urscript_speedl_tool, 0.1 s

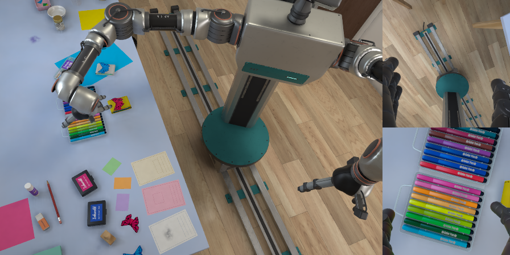R -314 1045 652, -25 91 33, 77 -2 64, 126, tips 0 -83 140, 23 104 128, 0 70 142, -23 104 128. L 466 747 258, 0 100 0, -98 0 19, 126, tips 0 76 145, 23 -74 147, 0 -74 147, -23 -74 147. Base. Camera 1115, 10 86 51, 99 -11 0

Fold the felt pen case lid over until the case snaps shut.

speedl(in_tool([-0.173, -0.062, -0.033, -0.43, 0.51, 0.84]), a=5) # right
rq_move(1) # right
set_thumb([0.000, -0.014, -0.006]) # right
set_index([0.000, 0.000, 0.000]) # right
set_middle([0.000, 0.013, 0.000]) # right
set_ring([0.000, 0.000, 0.000]) # right
speedl(in_tool([0.000, 0.000, 0.000, 0.00, 0.00, 0.00]), a=5) # left
rq_move(0) # left
set_thumb([0.000, 0.000, 0.000]) # left
set_index([0.000, 0.000, 0.000]) # left
set_middle([0.000, 0.000, 0.000]) # left
set_ring([0.000, 0.000, 0.000]) # left
set_base([0.000, 0.000, 0.00])
